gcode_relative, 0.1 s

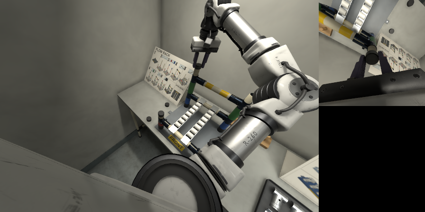R 788 -20 336, 0 0 -100, -25 97 0, 33. Base. Camera 243 23 619, 61 19 -77, 29 -96 0

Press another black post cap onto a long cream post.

G91 G1 X0.1 Y-0.2 Z-2.3 A0.0 B0.0 C0.0 S22.2
